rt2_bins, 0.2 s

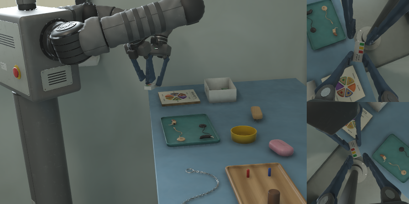R 443 -82 164, 33 8 -94, 23 -97 0, 34. L 498 -54 125, -43 -19 -89, -40 92 0, 31. Camera -565 -1353 640, 59 73 -34, 76 -65 -6

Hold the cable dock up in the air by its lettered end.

0 126 116 125 127 132 100 223 124 126 128 128 129 148 255
